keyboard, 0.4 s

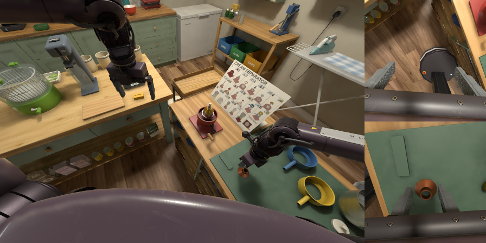R 312 609 188, 0 100 0, 88 0 47, 46. L -172 318 356, 0 100 0, 99 0 -12, 110. Base. Camera 691, 0 81 59, 100 0 0

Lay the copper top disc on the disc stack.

R> d13 f9 s24
